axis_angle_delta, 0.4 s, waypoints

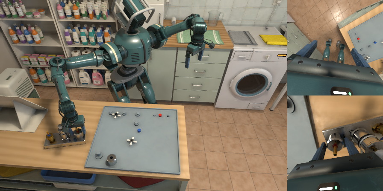R 273 -622 925, 0 1 -100, -55 -83 0, 60. L 494 86 1191, 0 0 -100, 0 -100 0, 110. Base. Camera 1053 -779 1837, -56 48 -68, 66 75 -2

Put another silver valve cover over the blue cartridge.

right position: 0.0 0.0 0.8; gripper: 6.4
left position: 0.0 0.0 0.0
base: 0.0 0.0 0.0
